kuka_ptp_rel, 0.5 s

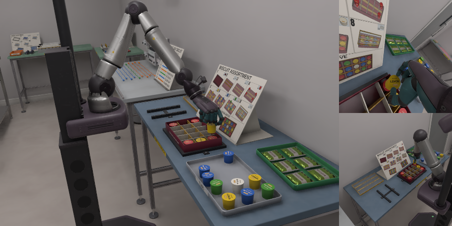R joints -9 34 -40 117 9 3 29, 473 -236 945, 3 1 -100, 53 -85 1, 22, tips 17 21 107, 17 71 108, 6 45 65, -10 41 58, -22 41 52. Torso joints 710. Base. Camera -21 -1389 1460, 25 91 -34, 95 -29 -7

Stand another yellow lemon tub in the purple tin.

PTP_REL {A1 -21.65, A2 6.46, A3 -10.76, A4 2.70, A5 5.86, A6 5.05, A7 11.16}
GRIP(6.4)
